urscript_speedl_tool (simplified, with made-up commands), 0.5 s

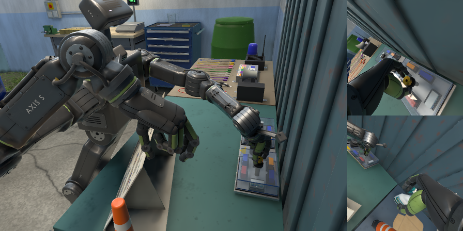R -27 278 367, 0 100 0, 100 0 -5, 46, tips 15 16 124, 24 77 126, 6 77 125, -10 40 66, -21 39 59. L 280 562 686, -1 100 0, -69 -1 -72, 32, tips 15 -23 124, 24 -70 125, 6 -70 126, -10 -40 66, -22 -39 59. Base. Camera 660, -2 48 88, 100 5 0

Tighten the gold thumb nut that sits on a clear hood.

right: speedl(in_tool([-0.001, 0.000, 0.000, 0.00, 0.00, 0.00]), a=5)
right: rq_move(133)
right: set_thumb([0.000, 0.000, 0.000])
right: set_index([0.000, 0.000, 0.000])
right: set_middle([0.000, 0.000, 0.000])
right: set_ring([0.000, 0.000, 0.000])
right: set_little([0.000, 0.000, 0.000])
left: speedl(in_tool([0.001, -0.001, 0.002, 0.01, 0.01, 0.32]), a=5)
left: rq_move(206)
left: set_thumb([0.001, -0.011, -0.001])
left: set_index([0.000, 0.010, 0.000])
left: set_middle([0.000, 0.008, -0.001])
left: set_ring([0.000, 0.000, 0.000])
left: set_little([0.000, 0.000, 0.000])
set_base([0.000, 0.000, 0.000])
